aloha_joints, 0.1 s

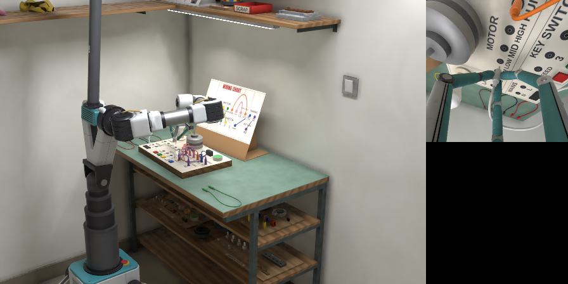R joints 104 29 -103 100 -82 48 87, 535 132 909, 15 52 -84, -95 31 2, 7, tips 0 -11 199, 8 7 199, -6 5 198. Torso joints 277. Base. Camera -1061 -2291 1935, 57 75 -34, 79 -61 0
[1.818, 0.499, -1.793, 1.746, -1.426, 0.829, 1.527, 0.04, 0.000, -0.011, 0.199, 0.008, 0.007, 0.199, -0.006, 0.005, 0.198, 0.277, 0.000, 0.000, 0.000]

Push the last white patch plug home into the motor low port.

[1.835, 0.432, -1.807, 1.688, -1.403, 0.895, 1.533, 0.00, 0.000, 0.000, 0.196, -0.005, -0.003, 0.194, 0.004, -0.002, 0.194, 0.277, 0.000, 0.000, 0.000]
